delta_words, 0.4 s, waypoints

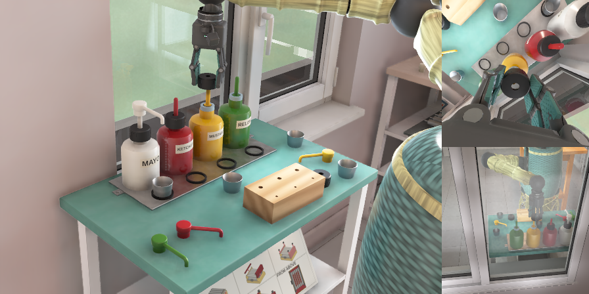R -10 517 1386, 0 100 0, -99 0 17, 48. Camera 751, 2 46 89, 100 -5 0

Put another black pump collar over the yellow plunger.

R right 2 down 33 away 7 tipaway 0 close 8
